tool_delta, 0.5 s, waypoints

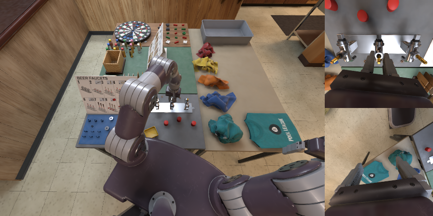R 552 558 96, 0 100 0, -91 0 42, 94. L 71 797 525, 0 100 1, -98 0 19, 26. Base. Head 25 60. Camera 918, 0 87 50, 100 0 0

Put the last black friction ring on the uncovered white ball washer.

R500500500500500500500 L517512459500500499505 B500500500
